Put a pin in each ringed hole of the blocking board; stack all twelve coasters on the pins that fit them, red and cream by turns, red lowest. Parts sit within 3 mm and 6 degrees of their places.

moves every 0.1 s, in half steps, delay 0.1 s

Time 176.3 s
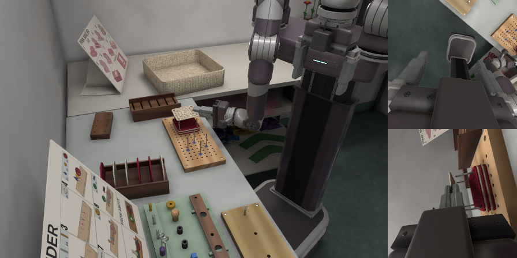C535 R497654504407505535504600498004e552583480 L566575402500600500431500572094e609483446

R500524502497498495500
R502528501495498489500
R502522501495500487500
R500514502498500490500
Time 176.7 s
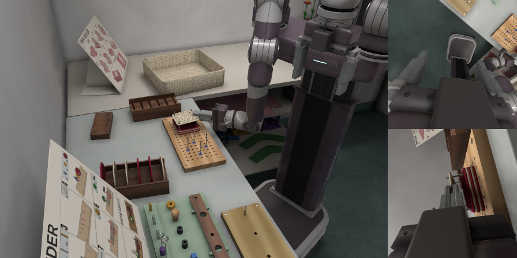C535 R498660504407510534509599495004e552585481 L566575402500600500431500572094e609483446

R500506502499500494500
hold
hold
hold
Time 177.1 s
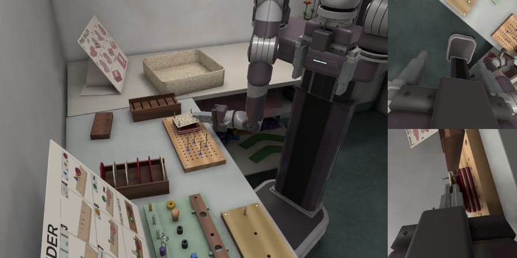C535 R498661504407514534513599494004e552584481 L566575402500600500431500572094e609483446

R499498502500500500511
R501498504
R508498506
R517498510
R529496515
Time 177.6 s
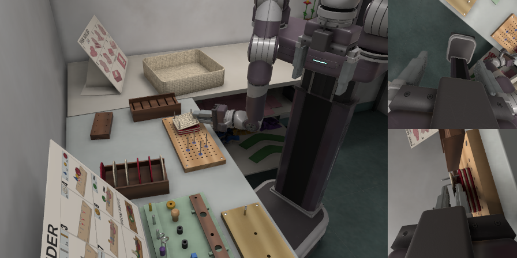C535 R498661504407514534513599494015e552584481 L566575402500600500431500572094e609483446

R537492517
R531476515
R517454508
R505428503
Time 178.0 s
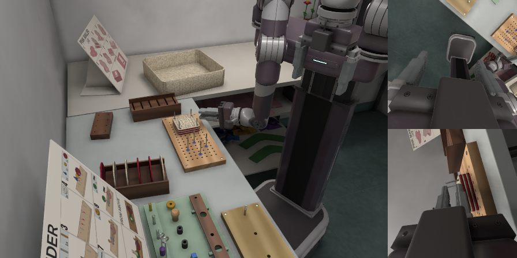C535 R504659507407514534513599495015e558582480 L566575403500600500431500572094e609483446

R500408502
R499400504
R501404504
R501432504
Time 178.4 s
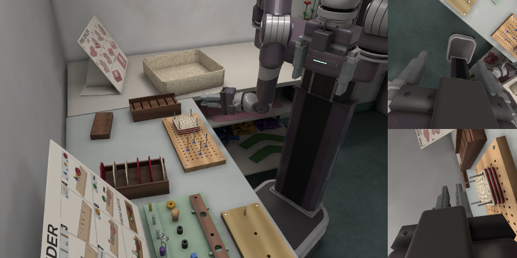C535 R505642507407515534514599494015e558565478 L566575402500600500431500572094e609483446

R500458502
hold
hold
R500498502
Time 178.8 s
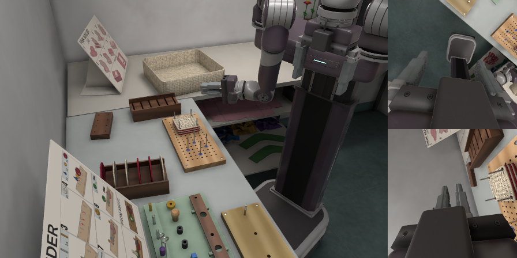C535 R505632507407515534514599494015e558556478 L566575403500600500431500572094e609483445

hold
hold
R500498502 B504503499
B511509496
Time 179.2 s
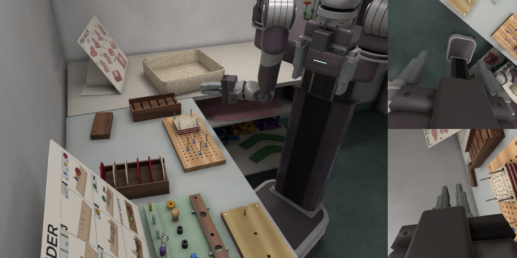C535 R505632507407514534513599494015e558556478 L566575403500600500431500572094e609483446

B519516492
B526522489
B534528487
B540533485
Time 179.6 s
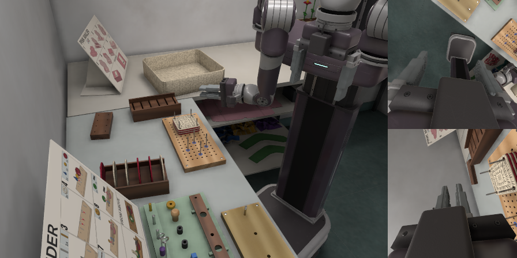C535 R503632500408514537513599494015e556556470 L562574393500600499433500574094e607483437

B545537482
B550541480
B553544479
B554545479
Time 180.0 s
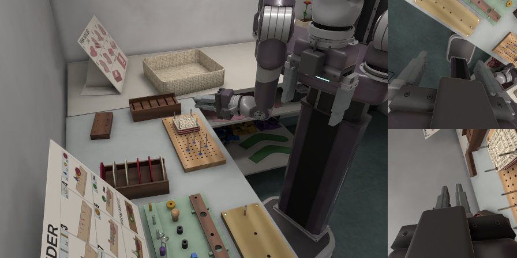C535 R499632480410514541513599493015e551556449 L552575371500600499437500578094e600483413

B556545478
B556544479
B554543479
B550541480
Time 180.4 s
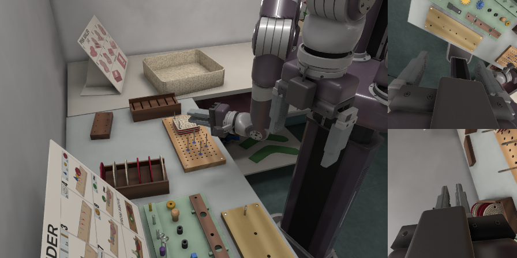C535 R493632457413514547512599493015e543556424 L540575345500600500442500581094e589483385

B547539481
B542535484
B536530486
B529523489
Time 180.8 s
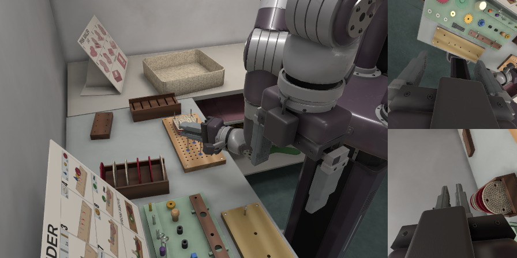C535 R488632439415514551511599492015e535556402 L529575324499600500446500584094e579483361

B522518491
B514512494
hold
hold
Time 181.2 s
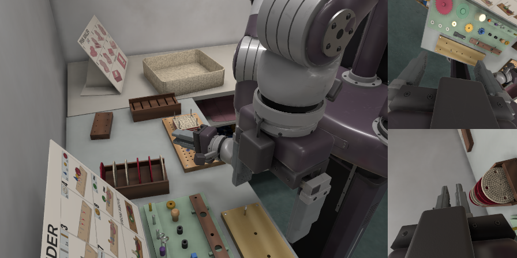C535 R484632431417514553511599492015e530556392 L522575316500600500448500585094e574483350

hold
hold
hold
hold
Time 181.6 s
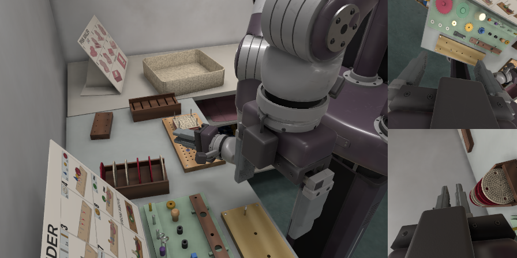C535 R484632432417514553511599492015e530556392 L522574317500600500448500585094e574483350

hold
hold
hold
hold
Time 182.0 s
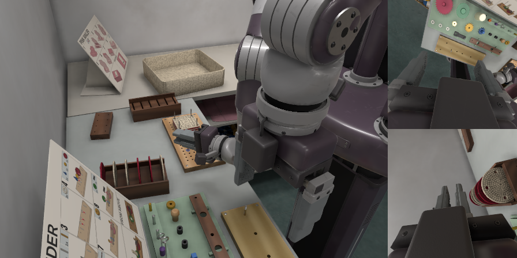C535 R484632432417514553511599492015e530556392 L522575316500600500448500585094e574483350

hold
hold
R498502499500498498500
R490506492500494494500
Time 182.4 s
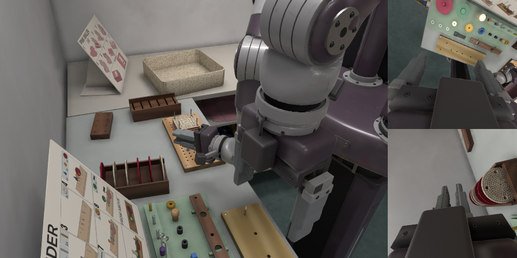C535 R484632432417514553511599492015e530556392 L522575316500600500448500585094e574483350

R480512485500490492500
R471516474499486488500
R464520466500482484500
R458522457501478479500
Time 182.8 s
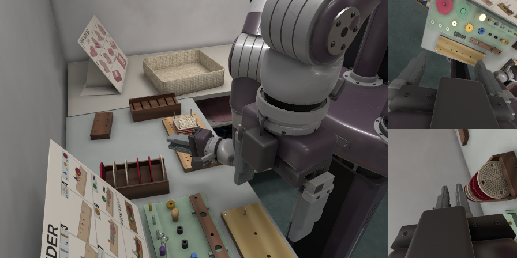C535 R479635427414520547519598493015e528555393 L522575316500600500448500585094e574483350

R453524452501474479500
R447526445502468477500
R441524439504462476500
R437520431506456476500
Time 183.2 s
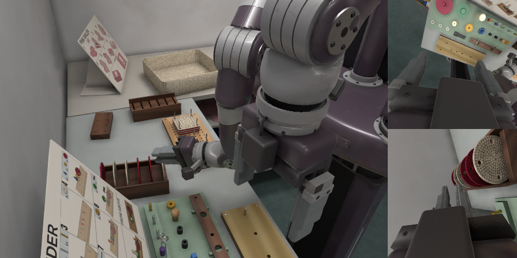C535 R469640416411533530535594501015e521553395 L522575316500600500448500585094e574483350

R437514429507452480500
R438508427510446481500
R441502430513442484500
R442496434515436488500
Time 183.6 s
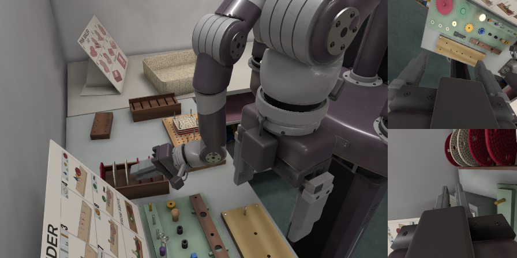C535 R456643401411545501544587521015e511549401 L522575316500600500448500585094e574483350

R446488443520434491500
R451482453524430496500
R458476465526428504500
R468472479529426509500
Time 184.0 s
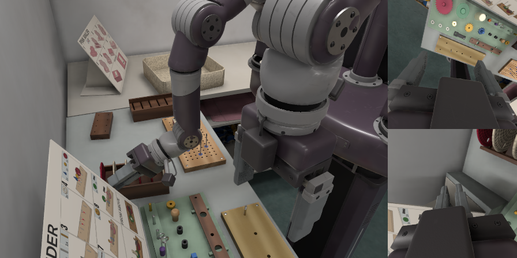C535 R445641389420551469530580552015e501543411 L522575316500600500448500585094e574483350

R479470489533424514500
R493472496531424517500
R504474499528422520500
R518478506526422522500
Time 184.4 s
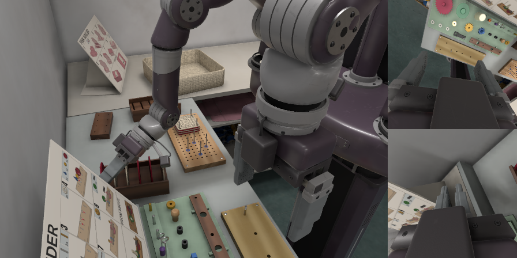C535 R441635387438553442488566574015e493537424 L522575316500600500448500585094e574483350

R528482513527422524500
R536488526527424524500
R539494540527428524500
R540498552527432524500
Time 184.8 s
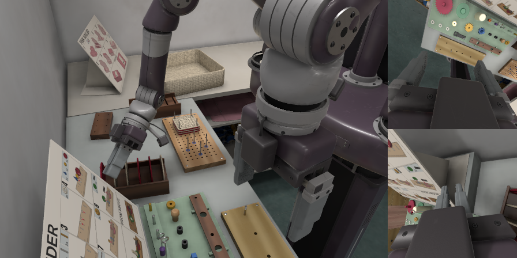C535 R446632389461557428444548568015e489533436 L522575316500600500448500585094e574483350

R539502562527434524500
R537506571526436522500
R534510578526440520500
R533510582525444518500
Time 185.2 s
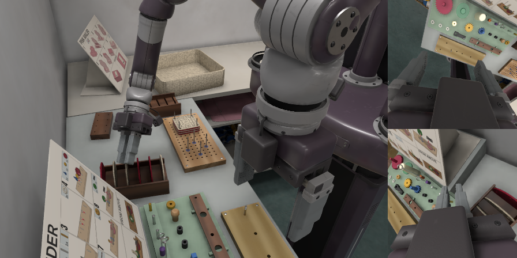C535 R454632403488568427409522536015e487529445 L522575316500600500448500585094e574483350

R529510583523448517500
R525510580522454515500
R522508577520458513500
R520506571518462512500
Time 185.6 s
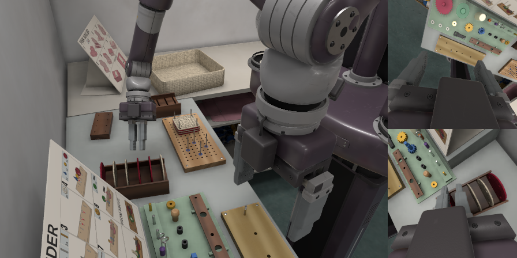C535 R460634419503578437400507504015e487527453 L522575316500600500448500585094e574483350

R516506562517468510500
R511506553514474507500
R508502541510482506500
R507502529507486502500
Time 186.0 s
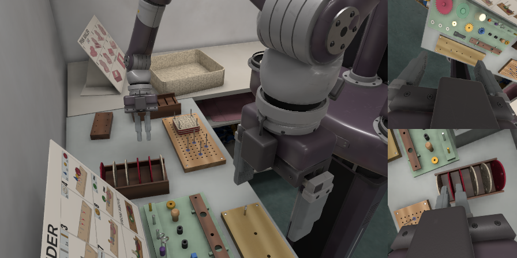C535 R462635431510584447401501483015e487525457 L522575316500600500448500585094e574483350

R506500517504492501500
R502500508
hold
hold
R502500501
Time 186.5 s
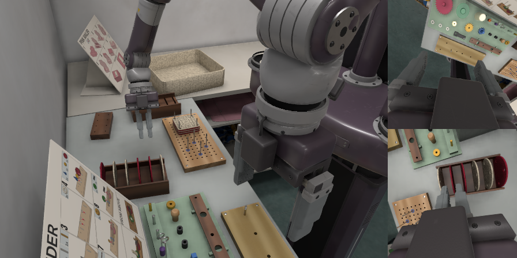C535 R463636434511586450402500478015e487524459 L522575316500600500448500585094e574483350

R502506501
R502514501
R503532497
R505550495
R505564495
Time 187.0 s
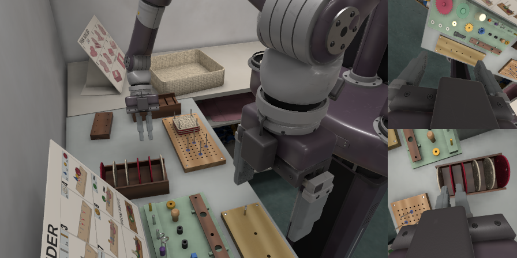C535 R463639434512586450402500478015e486527458 L522575316500600500448500585094e574483350

R505568495
R505566495
R505558495
R503540497
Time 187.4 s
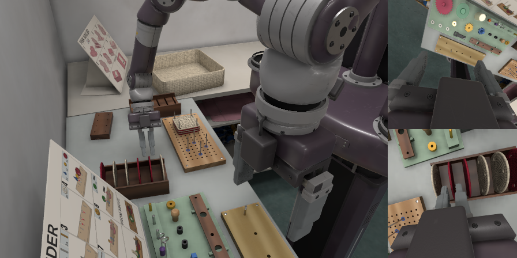C535 R464653432512585449402501478015e483539458 L522575316500600500448500585094e574483350

R502522500
R502508501
hold
hold
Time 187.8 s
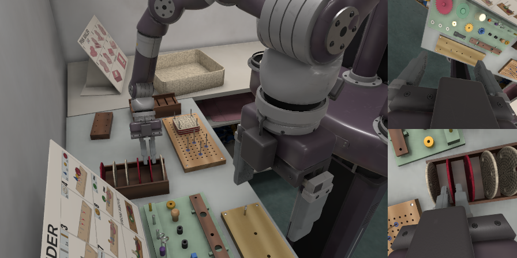C535 R464659431512586449402501478015e482544458 L522575316500600500448500585094e574483350

R500498502502500500485
hold
R500500502500500500500
hold
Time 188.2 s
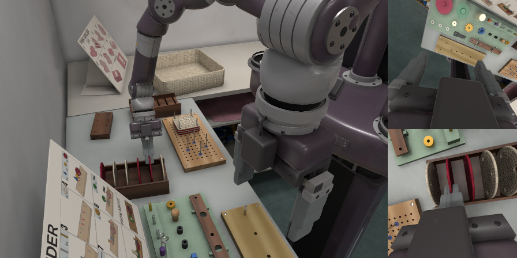C535 R464659431512586450402501478004e482544457 L522575316500600500448500585094e574483350

R502498501
R502490501
R500478502
R500450502
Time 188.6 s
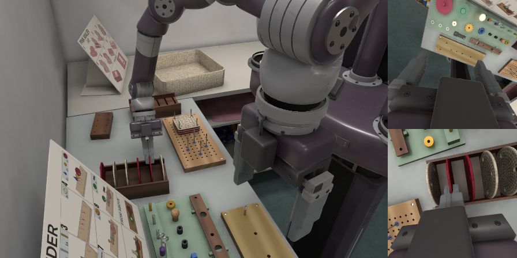C535 R464658431512586450402501478004e482543457 L522575316500600500448500585094e574483350

R500422502
R502404501
R502398501
R502404501498498500500e532424494
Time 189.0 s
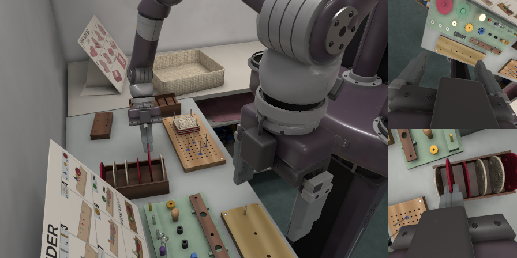C535 R464644432511586450402500479004e485530457 L522575316500600500448500585094e574483350

R505418503499498502500e534440497
R513452511496498509500
R518484522494498518500
R527508532491498529500
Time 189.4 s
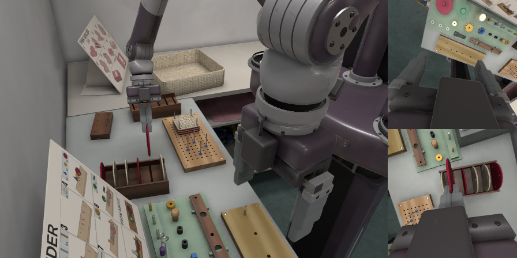C535 R465628432508586450402497478004e492517457 L522575316500600500448500585094e574483350

R533518539490498535500
R535524541491498537500
R535522541491496537500
R535522539491496537500
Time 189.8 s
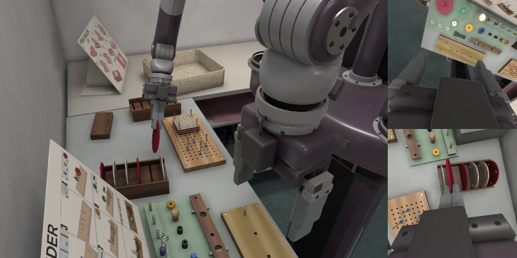C535 R471631439489582444406473478004e500519465 L522575316500600500448500585094e574483350

R535522539491496537500
R535522539491496539500
R535520539491496539500
R535520539491498537500
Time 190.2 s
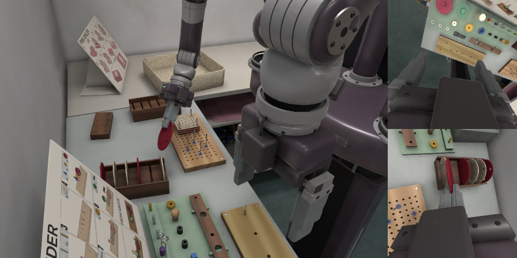C535 R478635446469572437418447479004e509527475 L522575316500600500448500585094e574483350

R535520539491498537500
R535518539491496537500
R537518540491496537500
R537518540489496538500
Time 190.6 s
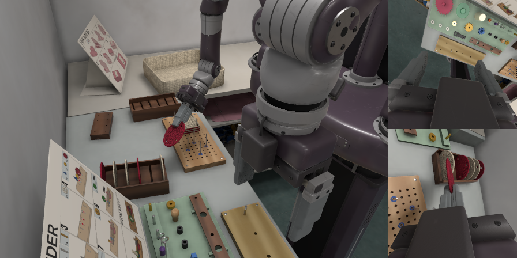C535 R485639454453556432436425482004e519539487 L522575316500600500448500585094e574483350

R537518540491498537500
R537518538491496537500
R538518538491496537500
R539518540489496538500
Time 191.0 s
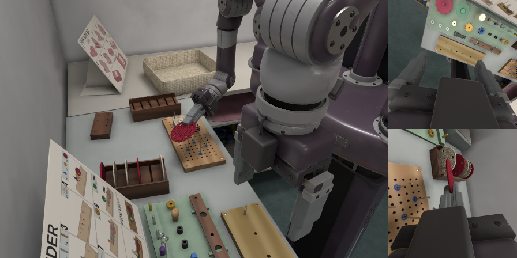C535 R493643462441536428460409487004e530554498 L522575316500600500448500585094e574483350

R537518540490498535500
R537522538490496535500
R533524533492496533500
R525524525494498524500
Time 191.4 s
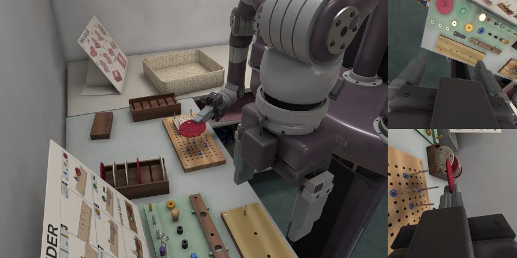C535 R501647470436514425486401494004e541571504 L522575316500600500448500585094e573483350

R514522515497498511500
R506514507499498504500
hold
hold
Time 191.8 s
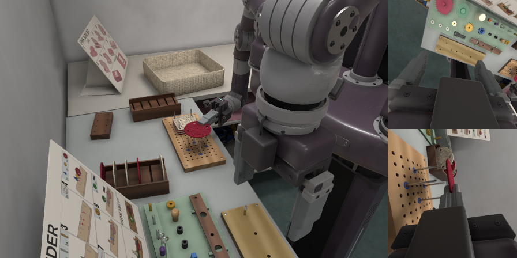C535 R505651473436504424498400497004e544582504 L522575316500600500448500585094e573483350

R500500502
hold
hold
R500502502
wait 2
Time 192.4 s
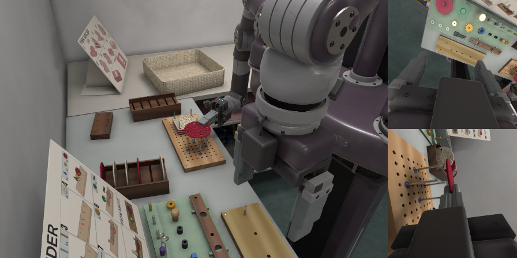C535 R504651473436504423498400497004e544582504 L522575316500600500448500585094e573483350

hold
R500502502
R500504500500502498500
R502508500
R501512498501502498500
R501512498501502498500
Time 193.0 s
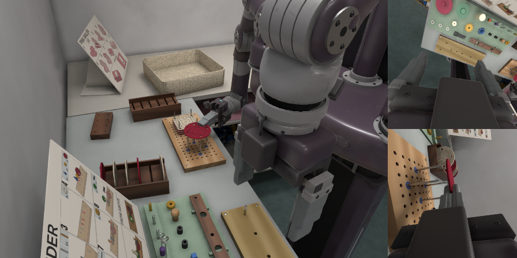C535 R504652472435505424497400497004e544582504 L522575316500600500448500585094e573483350

R501512498501502496500
R502514500
R500518500
R500524502502500500500
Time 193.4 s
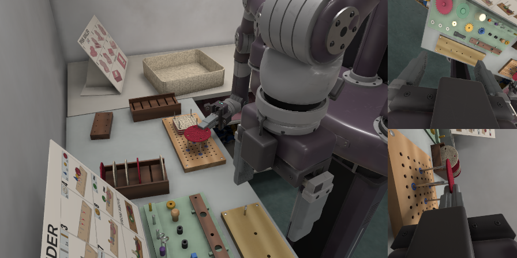C535 R505654472434506425495400496004e545584503 L522575316500600500448500585094e573483350

R500530502
R500532502505502497500
R500534502507502494500
R500532502508500492500
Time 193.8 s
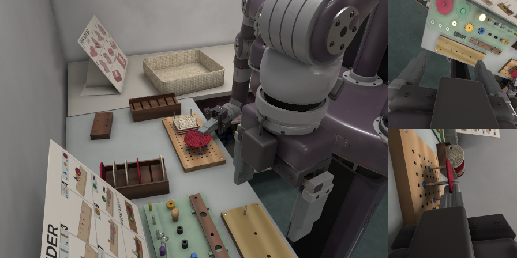C535 R504660472434508425494400495004e545589502 L522575316500600500448500585094e573483350

R500528502507500494500
R501518504505500497500
R500512502503500497500
hold
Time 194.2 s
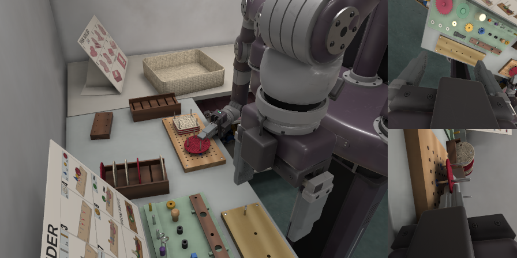C535 R504666472435514426490401490004e544591501 L522575316500600500448500585094e573483350

hold
hold
R502500501500500500511
hold
hold
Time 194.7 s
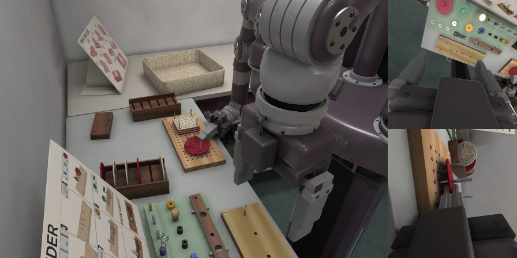C535 R504667471435516426489401489015e544591501 L522575316500600500448500585094e573483350

hold
R505498503
R512498505
R525498508
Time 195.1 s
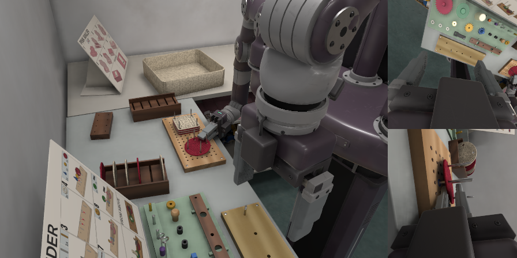C535 R505666472435516426489401489015e545590501 L522575316500600500448500585094e573483350

R543498514
R548494517e535500501
R541488514e529494501
R525470508e516470504 Le495498497
